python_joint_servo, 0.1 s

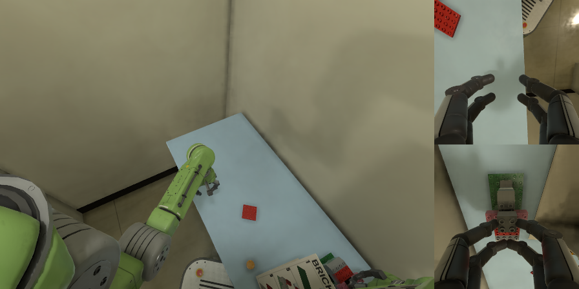R joints 75 -34 46 84 145 123 -62, 187 -451 136, 12 8 -99, -59 81 0, 25, tips 19 -19 146, 18 22 146, -18 5 141, -18 -5 141. L joints -11 -29 70 45 33 -105 -16, 433 125 127, 0 0 -100, -49 87 0, 40, tips 19 28 146, 18 -28 146, -18 -27 146, -18 28 146. Torso joints 836. Base. Camera 103 11 933, 57 10 -81, 17 -99 0
right.servo_j([1.304, -0.592, 0.806, 1.472, 2.538, 2.152, -1.091])
right.gripper.move(0.025)
right.move_thumb(0.019, -0.019, 0.146)
right.move_index(0.018, 0.022, 0.146)
right.move_middle(-0.018, 0.005, 0.141)
right.move_ring(-0.018, -0.005, 0.141)
left.servo_j([-0.200, -0.502, 1.227, 0.785, 0.579, -1.829, -0.280])
left.gripper.move(0.040)
left.move_thumb(0.019, 0.028, 0.146)
left.move_index(0.018, -0.028, 0.146)
left.move_middle(-0.018, -0.027, 0.146)
left.move_ring(-0.018, 0.028, 0.146)
torso.move(0.836)
base.move(0.000, 0.000, 0.000)

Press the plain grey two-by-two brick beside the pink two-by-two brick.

right.servo_j([1.301, -0.593, 0.805, 1.474, 2.536, 2.149, -1.085])
right.gripper.move(0.010)
right.move_thumb(0.019, 0.009, 0.132)
right.move_index(0.018, -0.019, 0.124)
right.move_middle(-0.018, -0.015, 0.128)
right.move_ring(-0.018, 0.016, 0.128)
left.move_index(0.018, -0.029, 0.146)
base.move(0.000, 0.000, 0.001)
